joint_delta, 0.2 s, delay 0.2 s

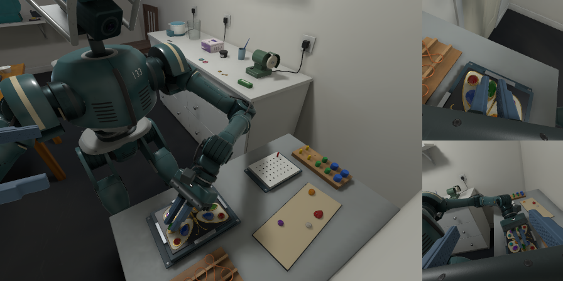R joints 45 49 5 107 -52 88 -24, 389 -228 1127, 11 97 -19, 99 -12 -6, 110. L joints 64 23 -65 96 -94 60 -25, 469 -78 858, 5 -76 -65, -100 -6 0, 14. Torso joints 266. Base. Camera 727 -182 1339, -57 51 -64, 67 74 0

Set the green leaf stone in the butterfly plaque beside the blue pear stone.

L486501494496494489489495 B500500500
